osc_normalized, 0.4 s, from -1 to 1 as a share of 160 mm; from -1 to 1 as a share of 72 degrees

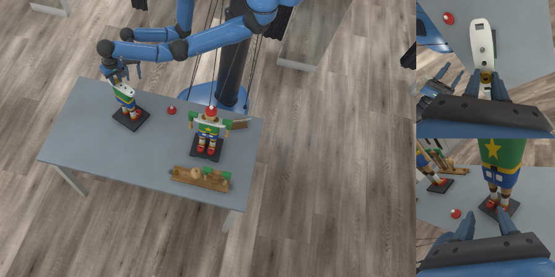R 491 -204 183, 49 67 -56, 81 -59 0, 50. L 617 -159 321, 0 0 -100, 99 -17 0, 26. Base. Camera 1070 760 1637, -36 -27 -89, -68 74 5

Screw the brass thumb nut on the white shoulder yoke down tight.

[0.000, 0.000, 0.000, 0.000, 0.000, 0.000, -0.07, 0.002, 0.001, -0.001, -0.003, 0.002, -0.664, 1.00, 0.000, 0.000, 0.000]
